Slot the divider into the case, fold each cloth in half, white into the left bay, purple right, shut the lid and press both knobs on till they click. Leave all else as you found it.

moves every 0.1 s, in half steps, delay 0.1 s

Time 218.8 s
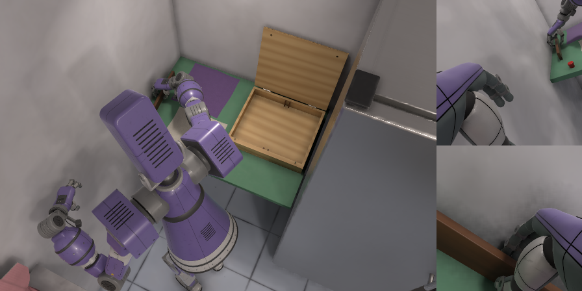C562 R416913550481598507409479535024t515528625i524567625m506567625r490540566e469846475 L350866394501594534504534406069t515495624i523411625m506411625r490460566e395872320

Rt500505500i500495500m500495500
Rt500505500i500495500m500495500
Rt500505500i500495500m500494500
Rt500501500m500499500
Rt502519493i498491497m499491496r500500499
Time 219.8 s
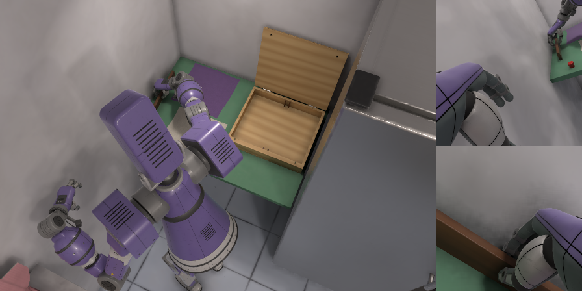C562 R416913550481598507409480535007t515537624i523559625m506559625r490541562e469846475 L350866394501594534504534406069t515495624i523411625m506411625r490460566e395872320

Rr500500497
hold
R500494500r500501497
R503470501
R504442500
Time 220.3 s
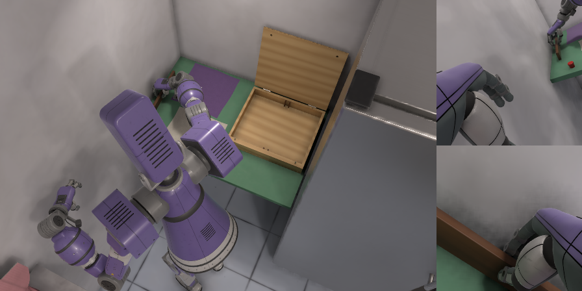C562 R416911550481598507409480535007t515537624i522559625m506559625r490541557e471847474 L350866394501594534504534406069t515495624i523411625m506411625r490460566e395872320

R506416498501498502500r500501499
R509404496
R533406488500500500500
R560426478
R586458471
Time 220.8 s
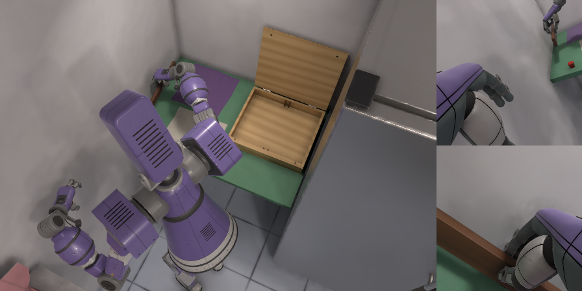C562 R423889547481598508409479535007t515537624i522559625m506559625r490542556e482854470 L350866394501594534504534406069t515495624i523411625m506411625r490460566e395872320

R602486466500502500500e574534464
R608502464497502499500e574532460
R609504463
R610506465499502498500
R609506463
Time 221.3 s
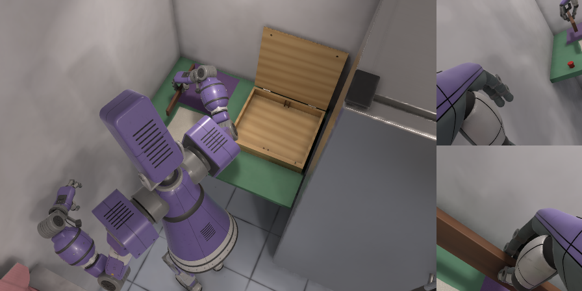C562 R449888537482598507409480536007t515537624i522559625m506559625r490542556e502861460 L350866394501594534504534406069t515495624i523411625m506411625r490460566e395872320

R609506463499502498500
R608506464
R609506466e554502458
R606504465499500498500e547502458
R609506463498502497500
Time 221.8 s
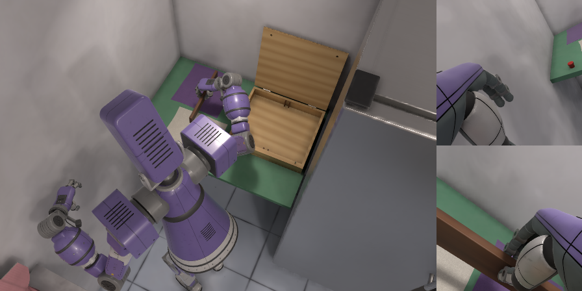C562 R475889529482598507409481537007t515537624i522559625m506559625r490542556e515863450 L350865394501594534504534406069t515495624i523411625m506411625r490460566e395872320

R608506461
R608504464499502498500t506544472r500501499
R608506464
R608506464499502498500
R607506462498502497500
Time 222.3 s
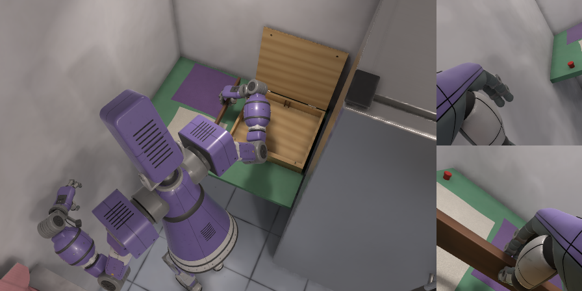C562 R506890518484598507410482539007t515537624i522559625m506559625r490543556e529861437 L350866394501594534504534406069t515495624i523411625m506411625r490460566e395872320

R607504462
R605504463499502498500
R606504465499502498500
R606506465
R606506465499502498500
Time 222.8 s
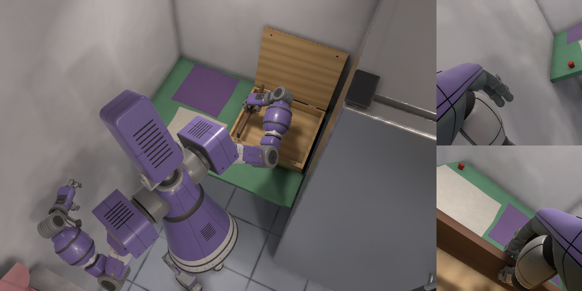C562 R534892508485599506410484541007t515537624i522559625m506559625r490543556e538855431 L350866394501594534504534406069t515495624i523411625m506411625r490460566e395872320

R602504463498502497500
R594504465
R583502473
R562502479501502497500
R545502485
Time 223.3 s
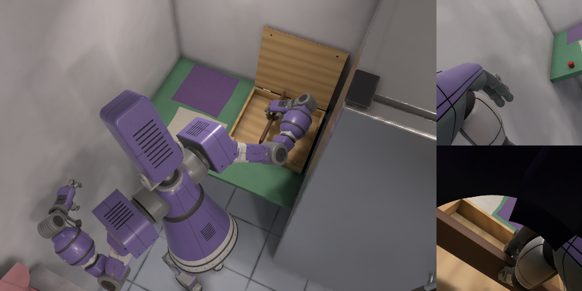C562 R556893499486599506411485542007t515537624i522559625m506559625r490543556e545848431 L350865394501594534504534406069t515495624i523411625m506411625r490460566e395872320

R525502491
hold
hold
hold
R499514498501498497500
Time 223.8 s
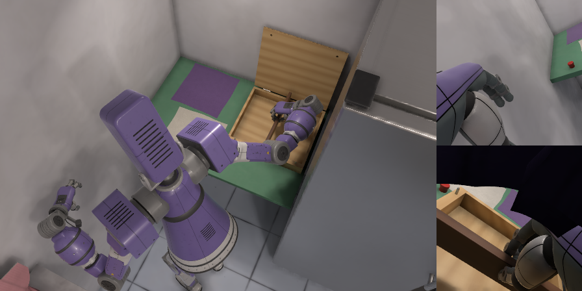C562 R560893498487599506411486542007t515537624i522559625m506559625r490543556e546846431 L350866394501594534504534406069t515495624i523411625m506411625r490460566e395872320

R499528498502496496500
R500532500
R500524500
R499520498
R498518497
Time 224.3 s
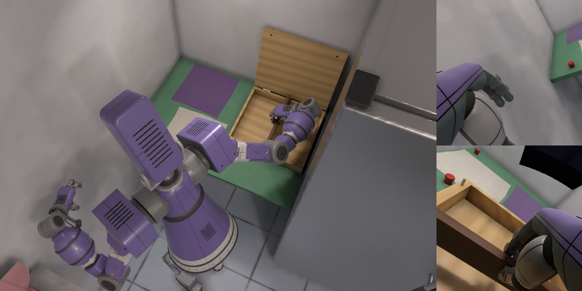C562 R560899498489599507410487541007t515537624i522559625m506559625r490543556e545847432 L350866394501594534504534406069t515495624i523411625m506411625r490460566e395872320

R500520500497500499500
R501522502496500500500
R501526502496500500500
R501526502498500501500
R500526500
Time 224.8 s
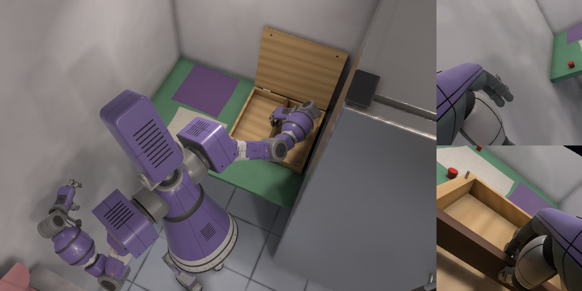C562 R560906498488599504410487541007t514537624i522559625m506559625r490543556e544847435 L350866394501594534504534406069t515495624i523411625m506411625r490460566e395872320

R500524500
R500520500
R500514500
R500508500
Rt505544473
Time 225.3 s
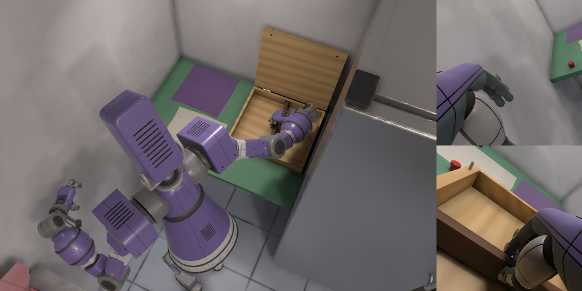C562 R560911498488599505410487541007t514537624i522559625m506559625r490543556e543847438 L350866394501594534504534406069t515495624i523411625m506411625r490460566e395872320

hold
hold
Rt502525490i499487495m499487494
Rt501500500i500499500m500499500 L500498500
R500498500t500499500i500501500m500501500 L500496500
R500498500t500500499i499502500m500502500 L500496500
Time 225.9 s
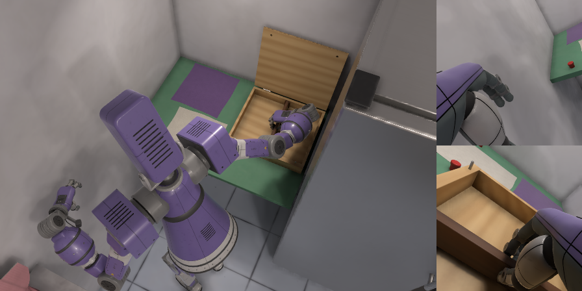C562 R560911498488599505410487541012t514534625i523560626m506560626r490543556e543847438 L350865394501594534504534406069t515495624i523411625m506411625r490460566e394872320

R500498500t500500499i499502500m500502500
R500492500t500499500i500503500m500502500 L500498500
R500472500t500491500i501508500m500507500r500498504 L500500500
R498448501t500486500i501513500m500513500r500497506 L500504500
R485426503498502501500t501483500i501516500m500516500r500497507 L502506506
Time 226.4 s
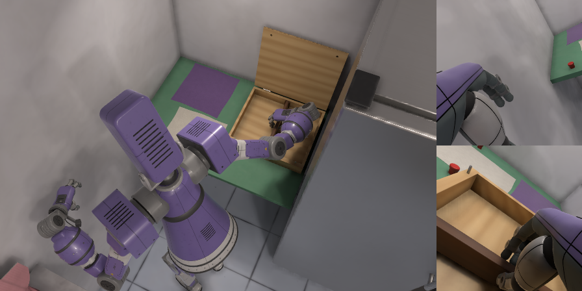C562 R560905498488599505410487541029t514526624i523570626m506569626r490541559e544847435 L350865394501594534504534406069t515495624i523411625m506411625r490460566e394872319

R467418504498504501500t501483500i501517500m500517500r500499506 L506506513499498498500
R434440512499506498500t500484500i501516500m500516500 L510506527497494499500
R404472517499508498500t500490500i500509500m500509500 L516508540496492500500
R387490520499510498500i500503500r500500501 L518510546496492500500
R383494521499510498500r500500501e456548483 L519510547496492498500
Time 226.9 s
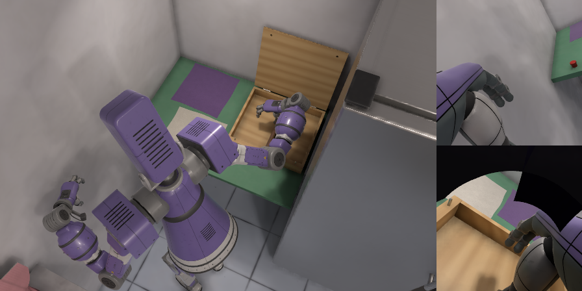C562 R544892501490599504412489546069t515506624i524590626m506589626r490540565e542852427 L353867400500595531508531405069t515495624i523411625m506411625r490460566e395873322

R386494519497510499500 L518508546496492498500
R384494520497510499500 L518508546496492498500
R384494520499510498500 L519510545494492499500e509510537
R386494519499510498500 L519510545496492500500e510510538
R386496519499510498500 L519510547497492499500e510508538
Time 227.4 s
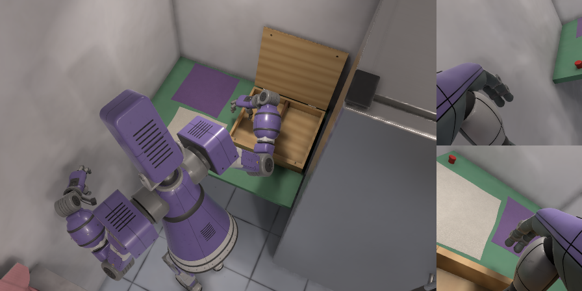C562 R511891507493600503416493554069t515505624i524589626m506589626r490540566e530863425 L358870413499596527516527405069t515495624i523411625m506411625r490460566e397875333

R389496519499510498500 L518510546496492498500e508508538
R386494519499510498500 L518508546496492498500e505504537
R386494519499510498500 L519510545497492499500e497502525
R395494518499510498500 L517508541497492499500e488496515
R405494516500508500500 L515508538497494499500e489496516
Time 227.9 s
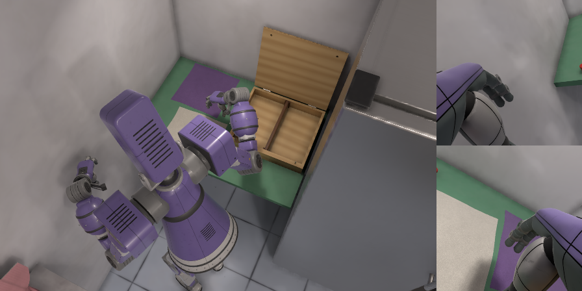C562 R485890511496600502421496561069t515505624i524589626m506589626r490540566e522868430 L363872424498597524523524405069t515495624i523411625m506411625r490460566e397876339

R425494513500506500500 L511504531497496499500e492496517
R444498510500506500500 L510506522497496499500e493498512
R470498505 L505502511e495498503
Le497500499
hold
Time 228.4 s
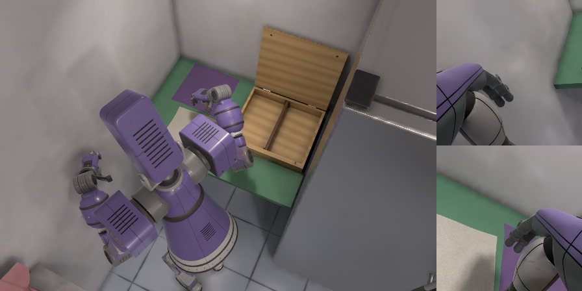C562 R470889514496600502424496565069t515505624i524589626m506589626r490540566e513870436 L365873430498598521526521406069t515495624i523411625m506411625r490460566e395875343

hold
L500500500
B500500499
R500500500 B499501494
B499504483
B498506470
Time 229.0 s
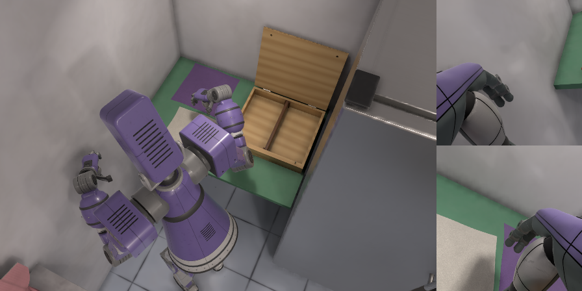C562 R471889514496600502425496566069t515505624i524589626m506589626r490540566e514870434 L365873431498598522525521406069t515495624i523411625m506411625r490460566e394875343

B497509457
B496511447
B496513439
B496515430
B496516426
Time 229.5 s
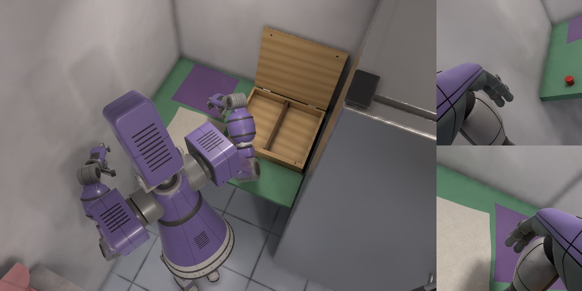C562 R494889504496600502438496578069t515505624i524589626m506589626r490540566e522870416 L375873441502598521507521403069t515495624i523411625m506411625r490460566e387875351

B496516422
B495517419
B495517419
B495516422
B496515427
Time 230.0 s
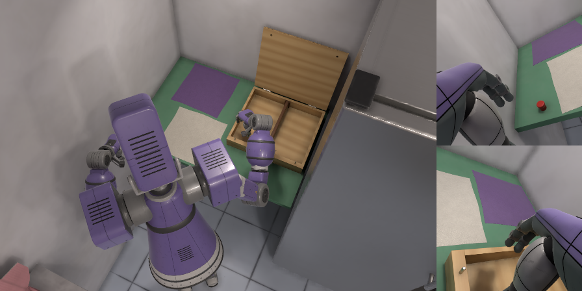C562 R525889480497600503463496593069t515505624i524589626m506589626r490540566e527870388 L393873454508598520480521404069t515495624i523411625m506411625r490460566e378875364

B496514434
B497512441
B497510453
B497508463
B498505476
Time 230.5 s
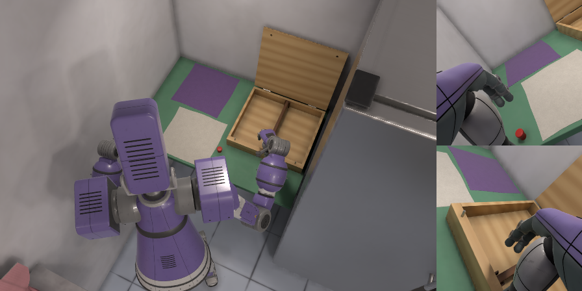C562 R543889458498600504483496599069t515505624i524589626m506589626r490540566e525870368 L408873460512598518460521411069t515495624i523411625m506411625r490460566e375875374

B499502489
hold
hold
hold
hold
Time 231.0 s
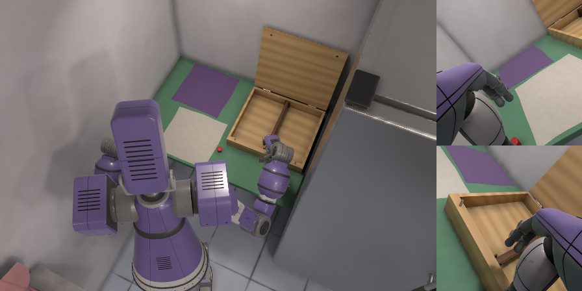C562 R545889454498600504486496599069t515505624i524589626m506589626r490540566e525870366 L410873460513598517457521412069t515495624i523411625m506411625r490460566e375875375

R472502511500506500500 L510508520498498501500
R441506523500510500500 L522518541495498503500e501492538
R418508536497514499500 L528526558493498504500e496484553
R404508543497516499500 L529530567492496505500e494480561
R397506543499518498500 L533532569492496505500e502476565
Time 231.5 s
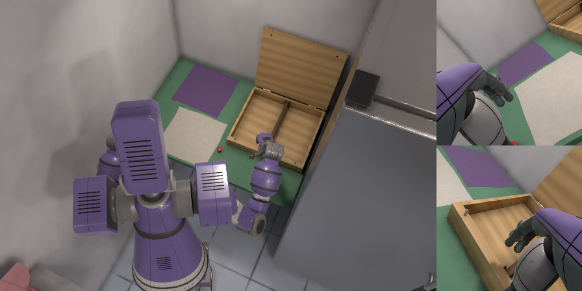C562 R532890459499600503494497600069t515505624i524589626m506589626r490540566e517874371 L415877469510599514458517411069t515495624i523411625m506411625r490460566e375873385

R394508542500520500500 L537534572492496505500e503474567
R395506544500520500500e452510536 L537532572493496504500e502466570
R393510545498518501500e472502537 L536534574493496504500e501460571
R396510545497518499500e477498541 L536532574494496506500e506454572
R397510543497518499500e481496548 L537532572493496504500e513452572
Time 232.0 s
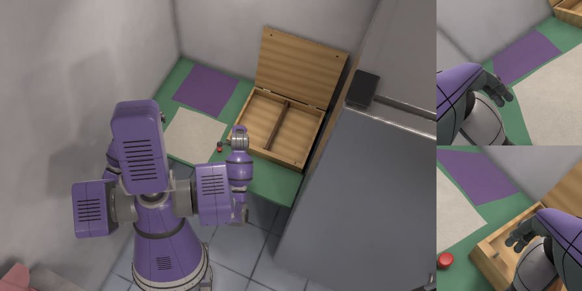C562 R505892471500600501511499599069t515505624i524589626m506589626r490540566e505876381 L424886488504600506461507408069t515495624i523411625m506411625r490460566e376863404

R403508541500516500500e489492550 L533530567493496504500e521452565
R414508536500516500500e489490550 L527528561493496504500e535460554
R430504528498512501500e490490544 L524520549e540470541
R446504520498508501500e492490536 L521516536497498502500
R472502511500504500500e499494520 L512508518
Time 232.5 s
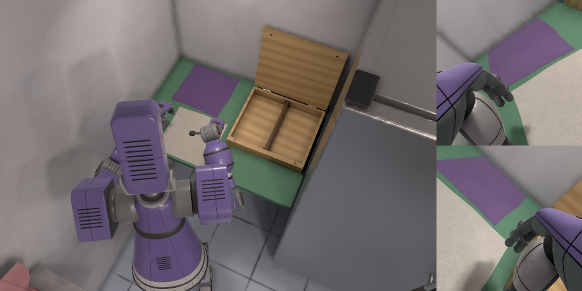C562 R484894480500600500524500597069t515505624i524589626m506589626r490540566e503874391 L430893502500600501463501407069t515495624i523411625m506411625r490460566e383854416

L504502507
hold
R502500499501500502500
hold
R500500500
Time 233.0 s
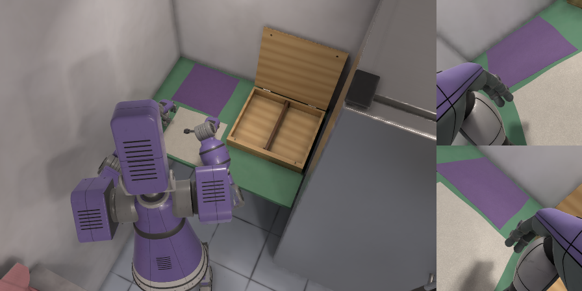C562 R480894482500600500526500596069t515505624i524589626m506589626r490540566e502874393 L432894504500600500464500407069t515495624i523411625m506411625r490460566e386853418

R500504500 L500504500
R500524500 L500526500
R500548500 L501550502
R500568500 L501570502
R501574502 L501572502
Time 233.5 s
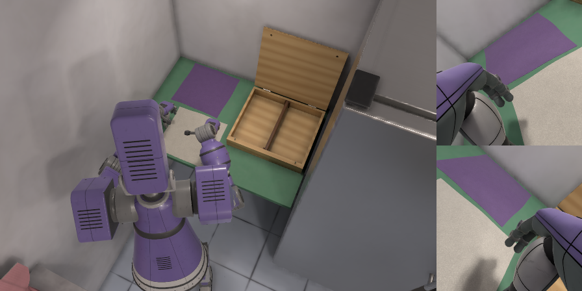C562 R480901482500600500526500596069t515505624i524589626m506589626r490540566e502875391 L432901505500600500464500407069t515495624i523411625m506411625r490460566e388854417

R500574500 L502572499
R500566500 L502566499
R500554500500500500500 L502554499
R501540502 L500542500
R500526500 L500526500
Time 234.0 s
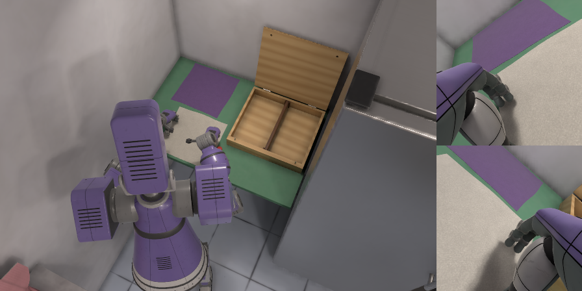C562 R480917482500600500526500596069t515505624i524589626m506589626r490540566e501876388 L432918505500600500464500407069t515495624i523411625m506411625r490460566e392855416

R499516498 L500516500
R501514497m501501500 L499514498
R501512497m501501500 L499512498
R501510497 Lt501499500m501498501
R501508497 L499510498i501498500
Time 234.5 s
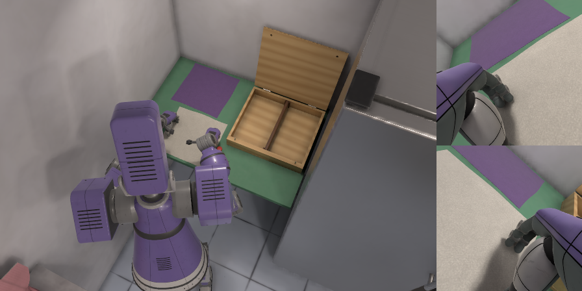C562 R480918482500600501527499596069t515505624i524590626m506588625r490540566e501876388 L432918505500600501464501407069t515496624i523412625m506413624r490460566e393854417

R500506500i500499499 L499508498m501497501
R500506500m501501501 L499506498t501498500
Rt500499500 Lm501497502
R499506498498500501500 L499504498m500496502
hold
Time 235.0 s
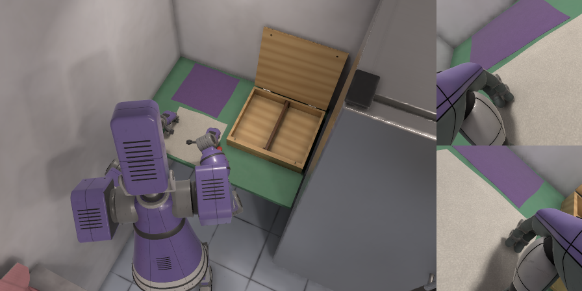C562 R480918482500600501527499596068t515505624i524589625m506589625r490540566e501876388 L432918505500600501464501407068t515495624i524411625m506413625r490460566e392855416

Rt500499500 Lt499500500
R500506500 Li500501500
Lt500501500
Rt500502500i500495500m500498500 Lt500496500i500503500m500501500
Rt500508500i500490500m500492500 Lt500490500i500508500m500508500
Rt500512500i500487500m500488500 L499506498500500500500t500487500i500512500m500512500
Rt500512500i500487500m500492500 Lt500488500i500512500m500512500
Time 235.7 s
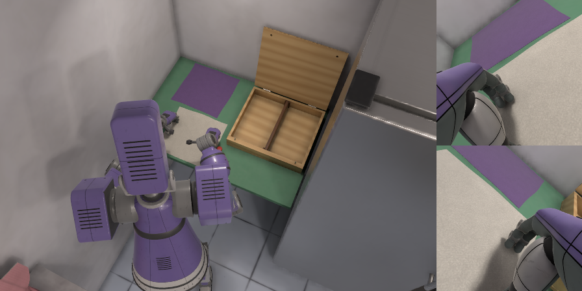C562 R480918482500600500527500596062t515507624i524581625m506587625r490540566e501876388 L432918505500600501464501407058t515488624i524417625m506414626r490460566e392855416

Rt500512500i500495500m500502500 L498508497t500489500i500511500m500499499
R501508497t500511500i500496500 Lt500494500i500505500
Rt501500500i500501500m500499500 L500508500497500499500t500499500i499501500m500503500
Rt501506499i499497500m500494500r500500499 L501506502t501493499i499502499m500510499r500500498
Rt501513498i499494499m500490499r500500497 Lt501486498i499506499m500513499r500500497
